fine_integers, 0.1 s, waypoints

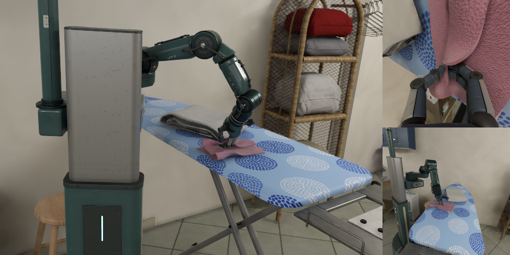R 173 -386 929, 52 25 -82, -69 -44 -58, 3, tips 0 -9 122, 10 9 122, -10 8 122. Camera -1167 -163 1385, 95 -8 -29, -6 -100 6
17328,-38635,92872,-22595,12743,-4678,302,0,-867,12169,967,935,12236,-967,815,12189

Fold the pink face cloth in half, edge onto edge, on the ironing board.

17313,-38658,92909,-22554,12814,-4708,3748,0,-2967,12270,967,2935,12336,-967,2915,12389
